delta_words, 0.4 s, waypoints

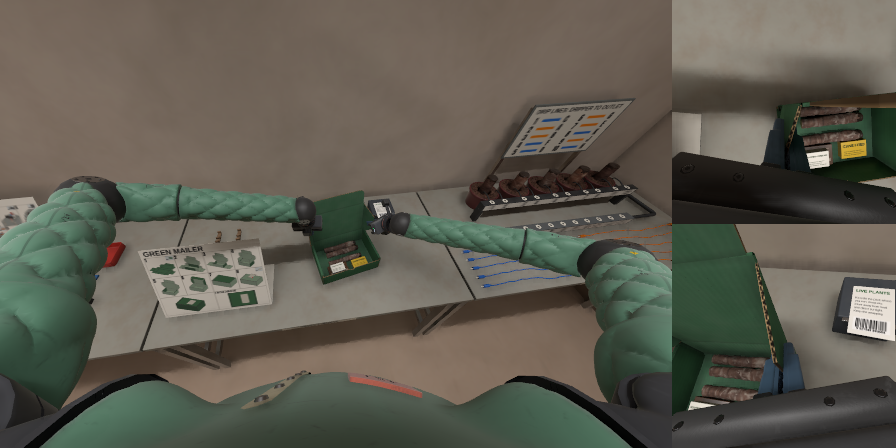R 151 767 640, -42 68 60, 83 1 56, 2. L -108 745 571, 1 95 30, 100 -1 2, 2. Base. Head 0 50. Camera 938, 0 77 64, 100 0 0

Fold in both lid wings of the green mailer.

R left 9 down 11 near 25 tipaway 10 cw 17 tipleft 5 close 1 L right 18 down 9 near 20 tipaway 11 ccw 18 tipleft 3 close 2 B500500500 E500500
